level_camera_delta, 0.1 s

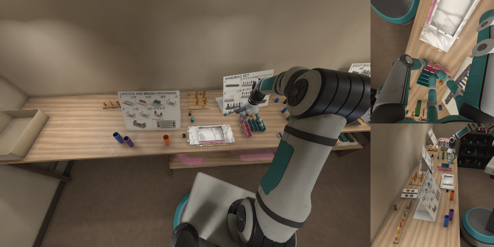R 370 694 505, 0 100 -1, 42 1 91, 27, tips 0 -28 147, 112 -36 129, 11 15 147, -11 15 147, -112 -36 129. Base. Camera 1709, 0 83 55, 100 0 0

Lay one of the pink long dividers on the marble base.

R515509512501522500489t500511500i500499500m499498500r501498500l500499500
